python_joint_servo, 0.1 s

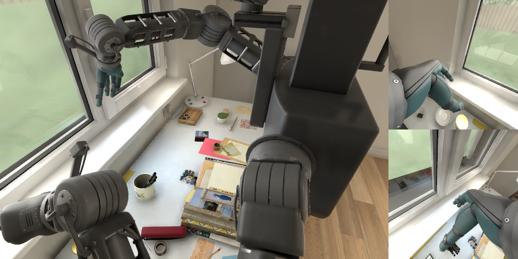R joints 121 2 -102 70 -86 97 -47, 582 52 1176, 15 30 -94, 44 -87 -20, 96, tips 15 -12 123, 23 106 124, 6 106 125, -10 40 66. L joints -16 59 41 141 50 -82 89, 456 400 1120, 55 -39 -74, -63 -78 -5, 41, tips 15 -7 124, 15 -84 125, 6 -44 74, -10 -40 66. Torso joints 399. Base. Camera 69 525 1503, 32 -75 -58, -92 -39 -1
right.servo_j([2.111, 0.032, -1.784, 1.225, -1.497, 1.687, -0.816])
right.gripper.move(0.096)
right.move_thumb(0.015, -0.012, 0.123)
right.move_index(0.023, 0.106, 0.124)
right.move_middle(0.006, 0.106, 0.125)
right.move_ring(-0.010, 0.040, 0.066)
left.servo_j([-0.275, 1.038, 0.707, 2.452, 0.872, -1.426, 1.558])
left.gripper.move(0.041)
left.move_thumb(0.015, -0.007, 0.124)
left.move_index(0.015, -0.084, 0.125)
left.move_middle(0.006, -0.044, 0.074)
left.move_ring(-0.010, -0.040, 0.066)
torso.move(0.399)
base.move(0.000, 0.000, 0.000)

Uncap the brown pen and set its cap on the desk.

right.servo_j([2.110, 0.033, -1.784, 1.226, -1.498, 1.686, -0.815])
left.servo_j([-0.299, 1.009, 0.531, 2.426, 0.713, -1.216, 1.609])
left.gripper.move(0.025)
left.move_thumb(0.015, -0.020, 0.124)
left.move_index(0.015, -0.072, 0.125)
